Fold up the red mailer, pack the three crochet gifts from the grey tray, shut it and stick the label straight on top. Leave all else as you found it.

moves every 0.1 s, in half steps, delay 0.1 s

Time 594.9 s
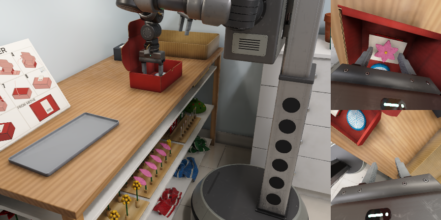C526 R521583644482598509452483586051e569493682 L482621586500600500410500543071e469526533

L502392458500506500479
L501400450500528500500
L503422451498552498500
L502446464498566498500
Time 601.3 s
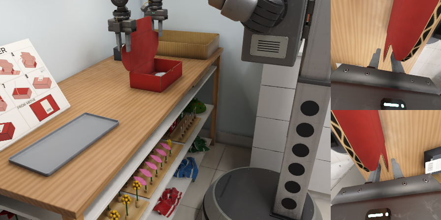C526 R487586640501600499410501543031e548502643 L454586570501600499590499457023e487500519

hold
hold
hold
hold
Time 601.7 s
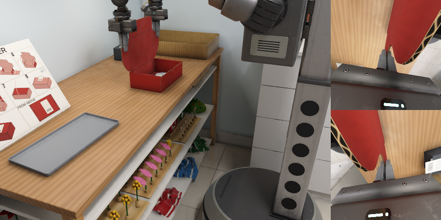C526 R487586640501600499410501543003e548502643 L454586570501600499590499457002e487500519

hold
hold
R506500497500512502500 L508498497502486500500
R512500495502528502500 L513498495502470502500
R517500488502550502500 L521498494502450502500
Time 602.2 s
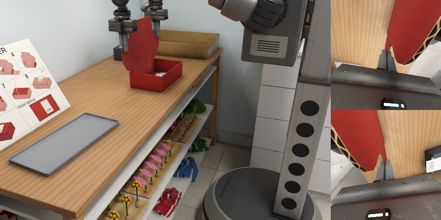C526 R487586639500600500412500548002e548502644 L455586570500600499593500463002e487500519

R520500484500566500500e512500521 L526500495502434500500
R520500480500578500500e512494515 L528500499502422498500
R518500476500584500500e509488507 L530500503502416498500e497500490
R515500470500588500500e504492502 L531498507500412500500e502494496
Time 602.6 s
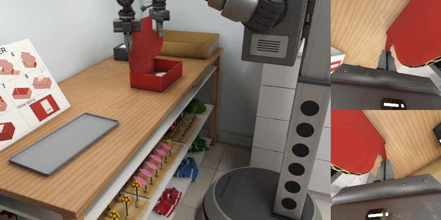C526 R491586636500600500444500583003e550502648 L460586569500600500600501509002e484501514

R511500469500588500500e502494498 L531500511500412500500e504494502
R509502467500586504500e502496500 L532500515502416502500
R507504467501582508500e505502508 L530502517507420505500e502494496
R509506469501572514500e508504515 L530506515509428509500e499494488
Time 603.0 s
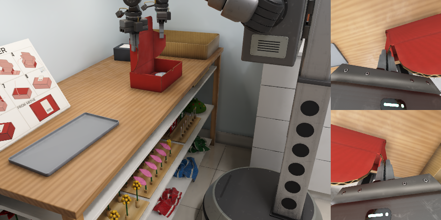C526 R493586630498600501502499600003e551500648 L466586571498600500576501564002e484500514

R511508471504562518500e512494515 L531506511511436513500e496498484
R515512474507546523500e516492518 L533512505516452520500
R520516476509532531500e519498524 L530516499519468526500
R528526481514516539500e517502524 L531524491522484536500
